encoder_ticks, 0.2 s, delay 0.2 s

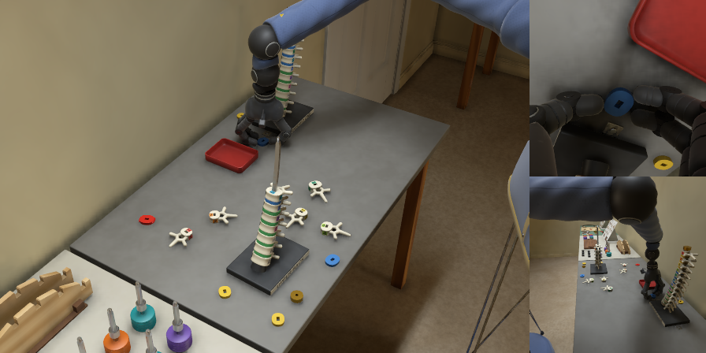R joints 97 56 -119 91 -70 -5 127, 774 -544 4, 4 -14 -99, 100 -4 4, 31, tips 0 -27 159, 15 26 159, -15 26 160. Torso joints 621. Base. Camera 597 1093 1183, 8 -78 -62, -99 -11 0
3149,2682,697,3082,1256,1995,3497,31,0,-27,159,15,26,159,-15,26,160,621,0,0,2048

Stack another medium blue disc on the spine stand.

3149,2681,696,3082,1255,1994,3497,24,0,-24,157,15,22,159,-15,23,158,621,0,0,2048
